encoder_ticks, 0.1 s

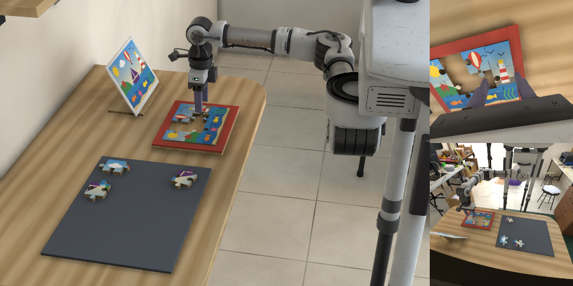R joints 87 91 -88 84 -89 92 0, 653 -413 48, 1 0 -100, -6 -100 0, 55. Torso joints 616. Base. Camera 312 1278 1030, 15 -83 -54, -99 -17 -2
3038,3088,1048,3003,1036,3092,2051,55,616,0,0,2048

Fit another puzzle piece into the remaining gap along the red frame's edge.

2998,3099,1055,3033,1047,3100,2117,59,616,0,0,2048
